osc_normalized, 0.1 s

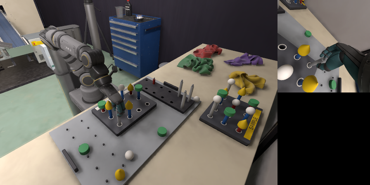R 452 -78 112, 0 0 -100, 100 -9 0, 22, tips 12 22 105, 20 56 105, 5 57 105. Base. Camera 799 -297 514, -57 55 -61, 70 71 -1

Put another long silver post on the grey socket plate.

[0.002, 0.015, 0.103, 0.000, 0.000, 0.000, 0.43, 0.000, 0.000, 0.000, 0.000, 0.000, 0.000, 0.003, 0.006, 0.000, 0.000, 0.000, 0.000]
